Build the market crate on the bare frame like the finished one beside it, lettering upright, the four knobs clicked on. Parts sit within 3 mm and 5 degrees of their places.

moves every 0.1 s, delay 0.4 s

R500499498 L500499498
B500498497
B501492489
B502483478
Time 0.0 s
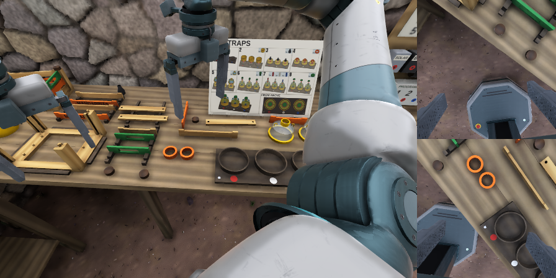C546 R495573350500600500576500565128e577519369 L416582312500600500576500566128e362529248 E459546

B503473467
B503465456
B503458446
B503452438
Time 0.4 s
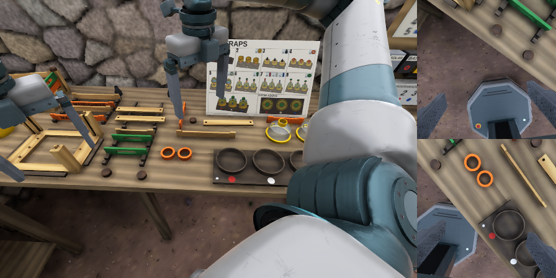C546 R495572351501600500576499565128e578520370 L416582313500600500576500566128e364529249 E459546

B503447432
B503443427
B503440422
B503438420
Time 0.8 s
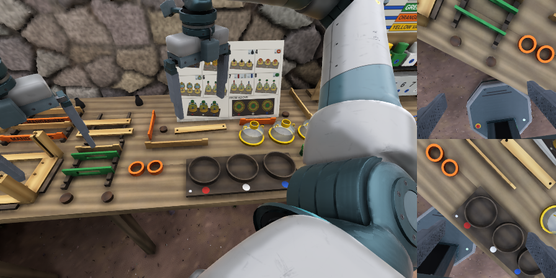C546 R495573350500600500576500565128e577519369 L416583312500600500576500565128e363529248 E459546

B503438419
B503438421
B503441423
B503444428
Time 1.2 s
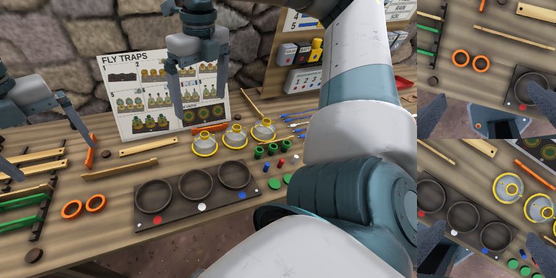C546 R495573350500600500576500565128e577519368 L416582312500600500576500565128e363528248 E459546

B503449433
B503455441
B503462450
B502469459
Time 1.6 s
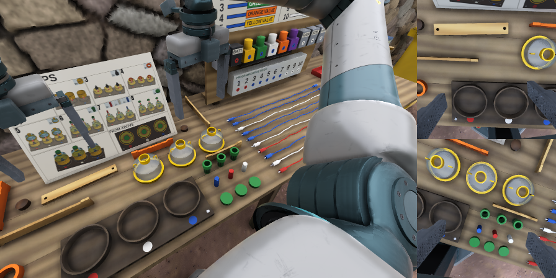C546 R495573350500600499576501565128e576519368 L416582312500600499576501565128e362528247 E459546

B502477470
B502485481
hold
hold
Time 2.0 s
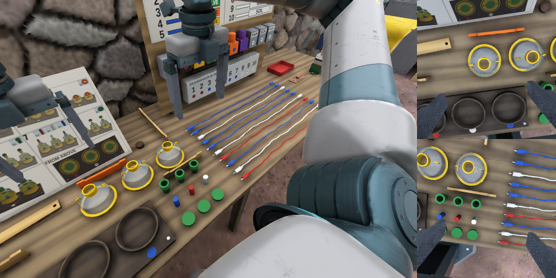C546 R495573350500600500576501565128e576519368 L416582312500600499576501565128e361528247 E459546

hold
hold
hold
hold
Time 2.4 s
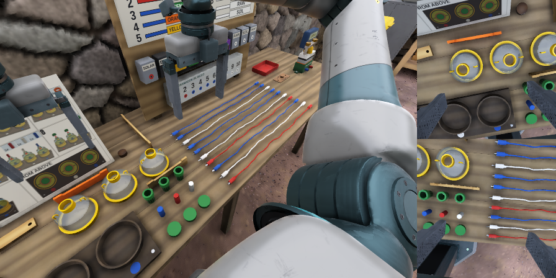C546 R494573350500600500576500565128e575519368 L415582312500600499576501565128e362529247 E459546

hold
hold
hold
hold
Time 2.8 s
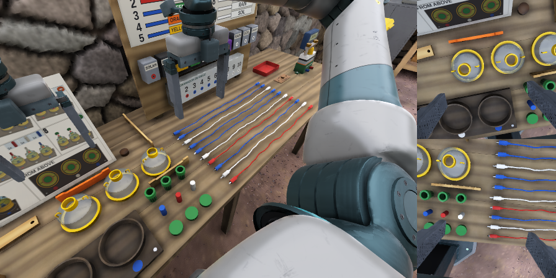C546 R495573350500600500576500565128e577520369 L416582312500600500576500565128e362529248 E459546

hold
hold
E509500
E532500
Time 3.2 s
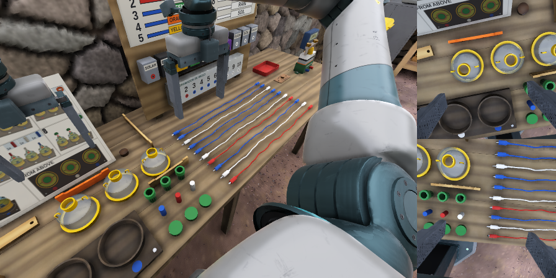C546 R495573350500600500576500565128e577519369 L416582312500600500576500565128e362529248 E459546

E563499
E587499
E592499
E574499
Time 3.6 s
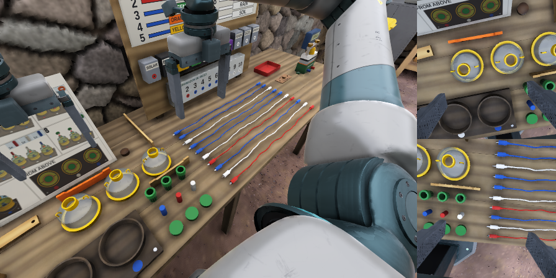C546 R500573350500600500578500563128e582519366 L419582316500600500578500563128e363529253 E461546

hold
hold
hold
hold
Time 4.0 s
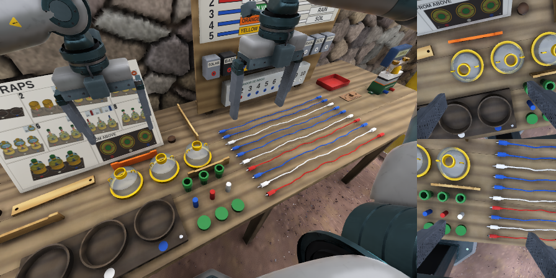C546 R541573343500600500595500531128e623520329 L454582338500600500595500532128e379529300 E482546

hold
hold
hold
R496491503500500500460
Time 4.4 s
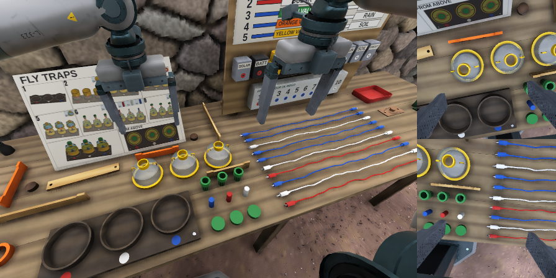C546 R549573340500600500597500525128e630520320 L461582341500600500597500525128e385529308 E486546

R492486510501500499460
R480490526502499499460
R469502543503499498460e463491529
R460516555503499497460e453496537
R457525561504499497474e450500538
R457529562505498497500e448505537
R458530562506498497500e447508535
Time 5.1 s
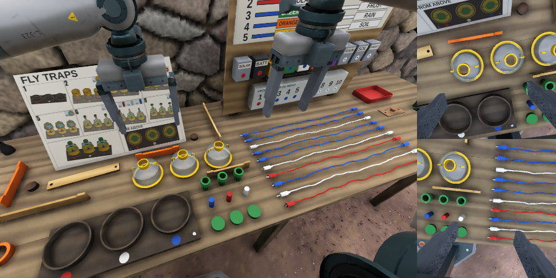C546 R545570345500600501597499525071e624517325 L461582341500600500597500525128e384529308 E486546

R458530562506498497500e445510533
R457530562506498497500e442512532
R457531562506498497500e440513529
R457533561506498497500
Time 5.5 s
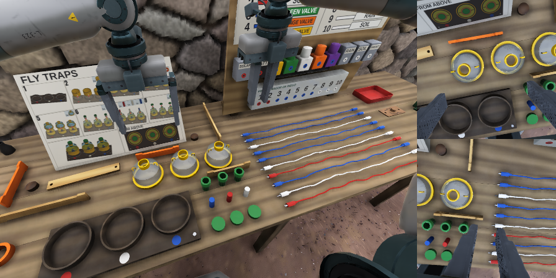C546 R533577363504600503596495526029e611517334 L461583341500600500597500525128e385529308 E486546

R462541556506499497500
R467551548506499497500
R478562533506499498500
R488569520505498498500
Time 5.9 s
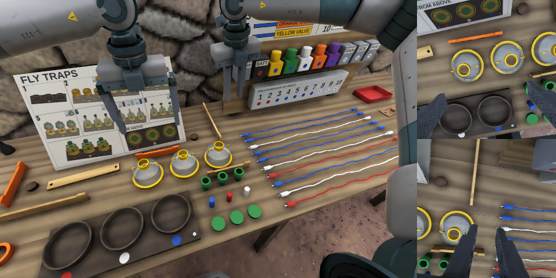C546 R517588387508599509595490528029e587521347 L461583341500600500597500525128e385529308 E486546

R495566508505498499500
R499557503
R500541500503499499500
R500527499
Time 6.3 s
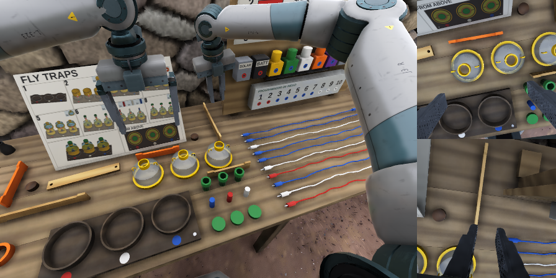C546 R507606402512598514595485529029e574532353 L462583341500600500597500525128e385528307 E486546

R500514498
hold
hold
hold
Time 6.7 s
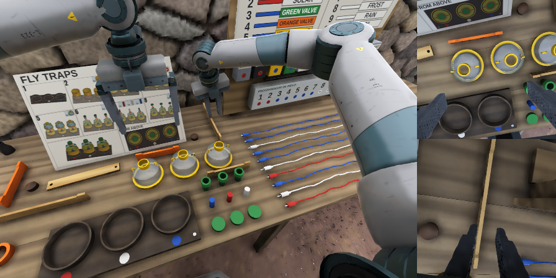C546 R507624404513598518594482529029e572540354 L461582341500600500597500525128e385528307 E486546

hold
hold
R499498499
R500497498
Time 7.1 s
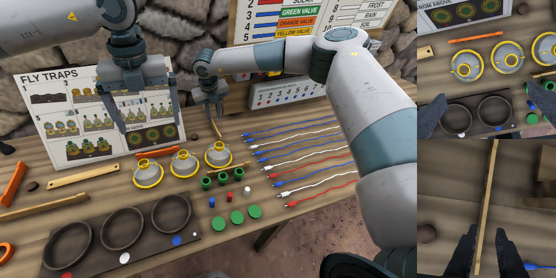C546 R507627404513597519594482530029e573541355 L461582341500600500597500525128e385528307 E486546

hold
hold
R500499499
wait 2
R500508500
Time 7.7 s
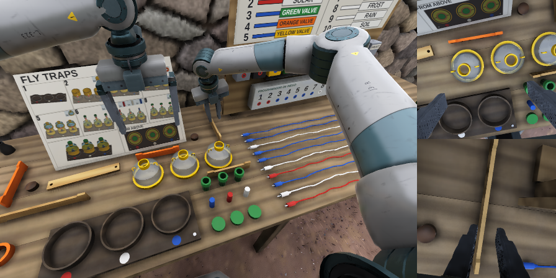C546 R507627403513597519594482530029e573541354 L461582341500600500597500525128e385528308 E486546

R500518501e494511502
R500527501e494515502
R500530501e494517502
R500525500e494516502
R500518499e496512501
hold
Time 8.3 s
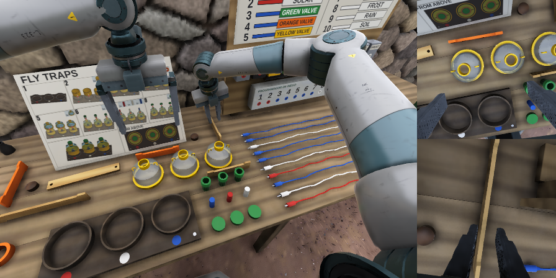C546 R507632404513597519594482530029e572544355 L461582341500600500597500525128e385529308 E486546

R500503498
hold
R500499499500500500471
hold
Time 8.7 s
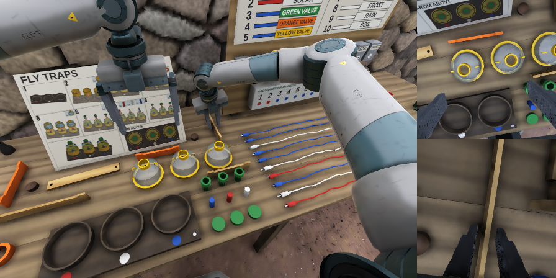C546 R507639404513597519594482529029e571547355 L461583341500600500597500525128e385529307 E486546

R500499499
hold
hold
hold
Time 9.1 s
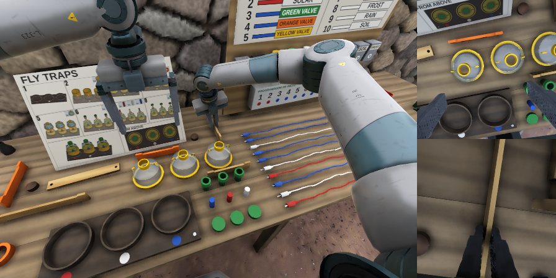C546 R507639404513597519594482529007e571548355 L461583341500600500597500525128e385529308 E486546

R500491499
R500480499
R499461498
R499447494
R503434484
R507431471
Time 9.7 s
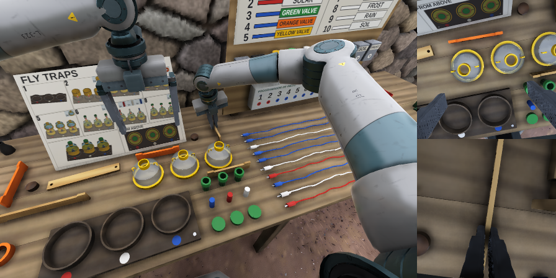C546 R507638404513597519594482530007e571546355 L461583341500600500597500525128e385529307 E486546

R513437454e528461487
R519449440e533465485
R524462429499501500500e536473484
R527473423498502500500e538478483
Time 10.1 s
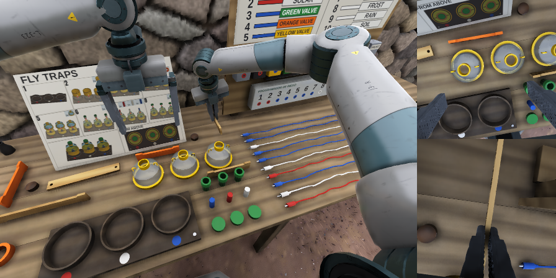C546 R507624402513597519594482529007e573539354 L461583341500600500597500525128e385529307 E486546

R531479422498507501500
R536482423497513501500 L501498499500499500460
R546484428496519502500 L506493500500496500460
R555486435495523502500e554494472 L516490501500492500460
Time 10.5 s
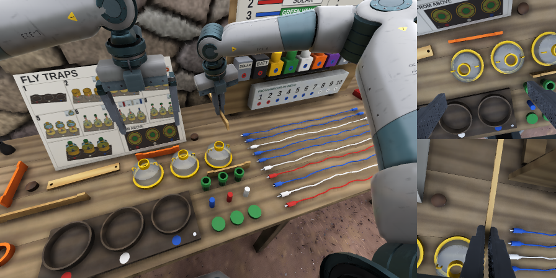C546 R513604382512597520594482529007e588524348 L461582341500600500597500525128e385529308 E486546

R565488445495526503500e564500464 L536499503500482500460
R572489454495528504500e572507456 L554513504500473500460
R578491462495530505500e576519448 L564527505500465500469
R580492469496532505500e578526440 L565534506500462500500
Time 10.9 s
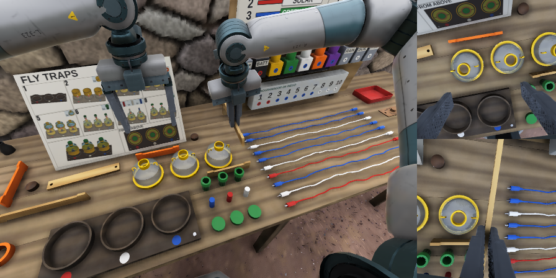C546 R526598358513598516598485515007e604521340 L463582341500600500596500527088e387527308 E486546

R581493473496532505500e575534433 L562536505501460500500
R580493475497532505500e570540427 L558535505501459500500
R580493476498531505500 L556534504501459500500
R580493476499530504500 L555534505501459499500
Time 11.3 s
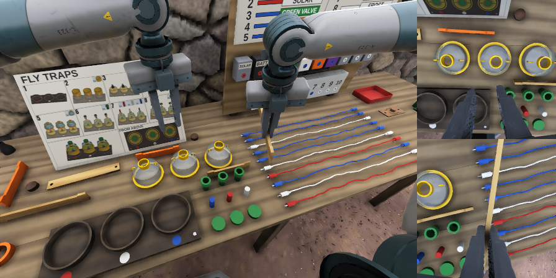C546 R550594343511599507598490484007e629525323 L479586343500600499583501556024e402527316 E486546

R580493477499528504500 L557535505501459499500
R578493478499526503500 L558535505501459499500
R571494480500521503500 L559539505501460499500
R560495483500516502500 L558542505501462500500
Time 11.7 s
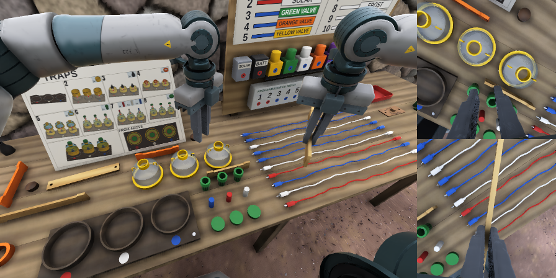C546 R576592335505600501586496450007e651540297 L499599345499600499548501588024e420530323 E486546

R544497487500510501500 L548544504501467500500
R529497491500506500500e505510476 L536543503501474499500
R515498495 L520535502501482499500
R506498497 L508525500501490499500
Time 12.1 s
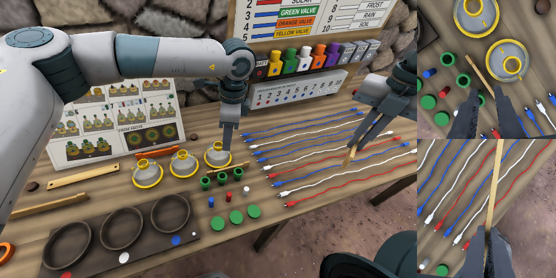C546 R602590329500600500569500428007e660557275 L519611348500600499503501600024e440537326 E486546

R501498498500501499500 L502513500
L500506499
hold
hold
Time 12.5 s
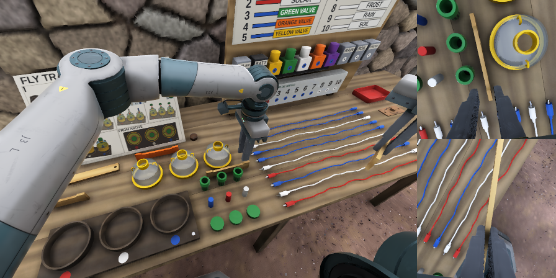C546 R611589326499600500564501423007e661559268 L531625349500600499473501596024e450545326 E486546

hold
L499498499500499500500
hold
hold
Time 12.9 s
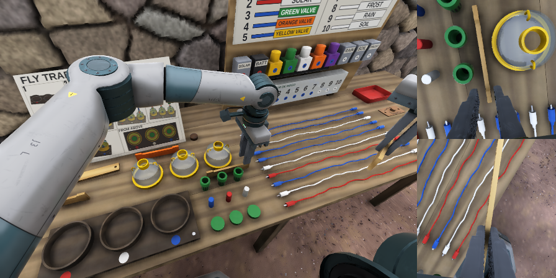C546 R612589326500600500563500423007e661559268 L531628349500600500472500596024e450546326 E486546

hold
hold
hold
L498498498
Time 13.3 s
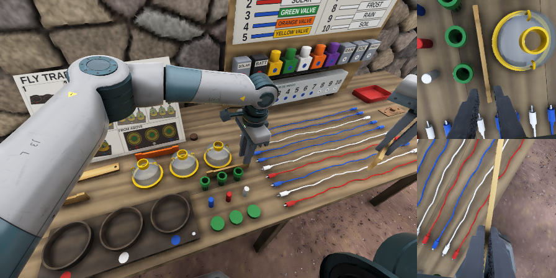C546 R612589326500600500563500422007e661559268 L531628349500600500471500596024e450546326 E486546

R498499499
hold
L499499498
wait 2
L499508499
R499498498 L499517500
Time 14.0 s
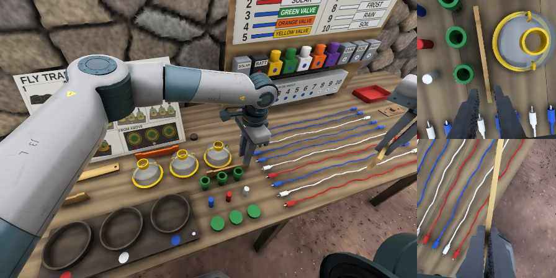C546 R611589326500600500563500422007e661559269 L531627349500600500471500596024e450545326 E486546

L500526500
L500528500
L500524499
L499517499
L499509499
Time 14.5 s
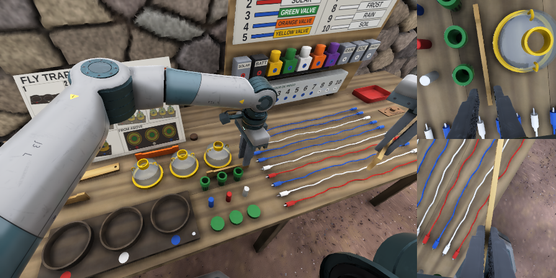C546 R611589326500600500563500422007e661559269 L531632349500600500471500596024e450548327 E486546

hold
hold
L499499499500500500476
hold
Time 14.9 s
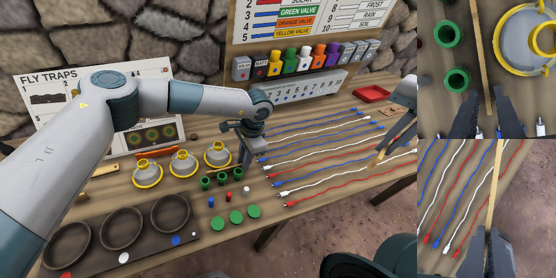C546 R611589326500600500563500422007e661559269 L531639349500600500471500596024e451553327 E486546

hold
hold
hold
hold
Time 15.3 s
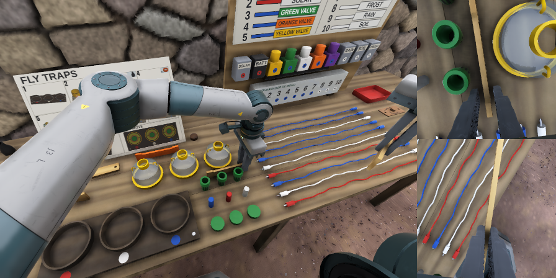C546 R611589326500600500563500422007e661559269 L531640349500600500471500596007e451553327 E486546

L500489498
L499477498
L495458497
L486445494
L469442489
L451449483500500500500
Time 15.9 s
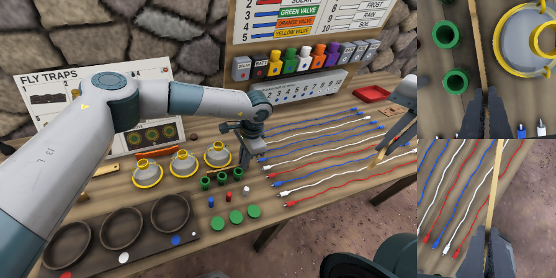C546 R611589326500600500563500422007e661559269 L531639349500600500471500596007e451553327 E486546

L438459478
L431466476e431472490
L429470475
L428471475
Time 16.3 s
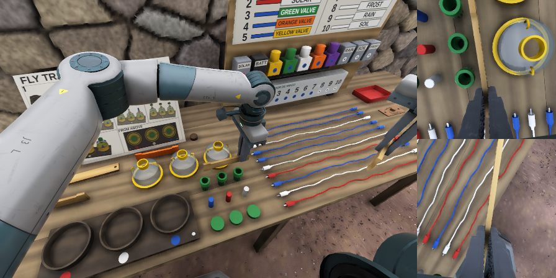C546 R611589326500600500563500422007e661559269 L525621347500600500471500596007e440539326 E486546

L428472474
L428472474
L428472474
L427472475
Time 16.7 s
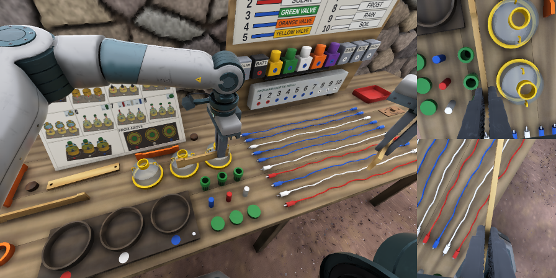C546 R612589326500600500563500423007e662559269 L503610340501600501471499596007e417530322 E486546

L427472474e434487460
L428472475e435488455
L429474475e438489451
L431477476
